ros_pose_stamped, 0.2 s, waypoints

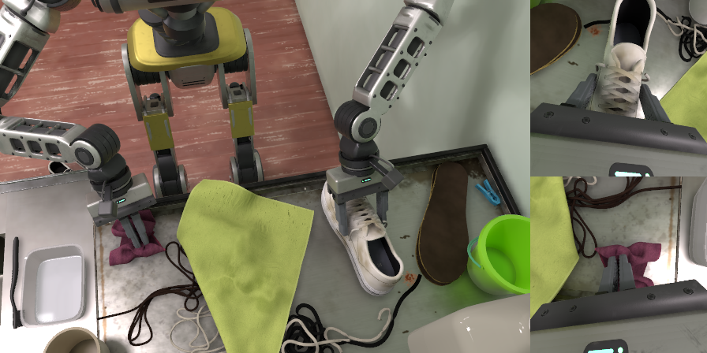R 474 -152 904, 53 13 -84, 25 -97 0, 5. L 535 270 944, 57 7 -82, 11 -99 0, 69. Camera 795 -4 1741, -44 12 -89, 20 98 4
right_pose: {position: {x: 0.4735, y: -0.1516, z: 0.9037}, orientation: {x: -0.951, y: -0.119, z: -0.284, w: 0.034}}
right_gripper: {position: 0.0052}
left_pose: {position: {x: 0.5349, y: 0.2696, z: 0.9443}, orientation: {x: -0.952, y: -0.054, z: -0.301, w: 0.019}}
left_gripper: {position: 0.0687}

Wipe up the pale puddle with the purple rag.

right_pose: {position: {x: 0.4806, y: -0.1783, z: 0.9008}, orientation: {x: -0.952, y: -0.118, z: -0.279, w: 0.033}}
right_gripper: {position: 0.0070}
left_pose: {position: {x: 0.5355, y: 0.2697, z: 0.9441}, orientation: {x: -0.951, y: -0.060, z: -0.302, w: 0.017}}
left_gripper: {position: 0.0593}
